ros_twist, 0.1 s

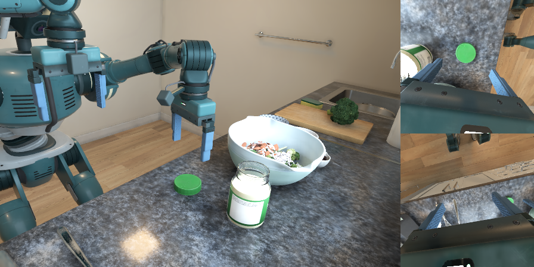R 440 -68 210, 0 0 -100, 0 100 0, 110. L 595 125 116, 1 0 -100, -97 23 -1, 110. Camera 964 -315 410, -56 72 -41, 77 64 8

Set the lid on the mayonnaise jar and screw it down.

right_twist: {linear: {x: -0.001, y: 0.000, z: -0.024}, angular: {x: 0.00, y: 0.00, z: 0.00}}
right_gripper: {position: 0.110}
left_twist: {linear: {x: 0.000, y: 0.001, z: -0.023}, angular: {x: 0.00, y: 0.00, z: 0.00}}
left_gripper: {position: 0.110}
